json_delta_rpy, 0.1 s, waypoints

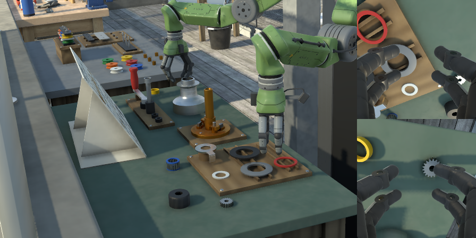R 241 -574 57, 1 0 -100, -99 17 -1, 42, tips 18 -29 146, 18 29 147, -18 29 146, -18 -29 146. L 581 251 111, 0 0 -100, 77 64 0, 42, tips 18 29 147, 18 -29 147, -18 -29 147, -18 29 147. Base. Camera 1563 1200 686, -56 -76 -34, -79 61 -7

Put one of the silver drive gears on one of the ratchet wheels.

{"right": {"position": {"x": -29.0, "y": -17.2, "z": -18.7}, "rotation": {"roll": -0.2, "pitch": 0.5, "yaw": 0.7}, "thumb": {"thumb_x": 0.0, "thumb_y": -0.1, "thumb_z": 0.0}, "index": {"index_x": 0.0, "index_y": 0.7, "index_z": -0.1}, "middle": {"middle_x": 0.0, "middle_y": 0.2, "middle_z": -0.2}, "ring": {"ring_x": 0.0, "ring_y": -0.1, "ring_z": -0.1}}, "left": {"position": {"x": 0.3, "y": 0.3, "z": -0.2}, "rotation": {"roll": 0.1, "pitch": -0.2, "yaw": -0.4}, "grip": 0.33, "thumb": {"thumb_x": 0.0, "thumb_y": -0.2, "thumb_z": 0.2}, "index": {"index_x": 0.0, "index_y": -0.3, "index_z": 0.1}, "middle": {"middle_x": 0.0, "middle_y": -0.3, "middle_z": 0.1}, "ring": {"ring_x": 0.0, "ring_y": 0.3, "ring_z": 0.1}}, "base": {"forward": 0.1, "left": 0.0, "turn_left": 0.0}}
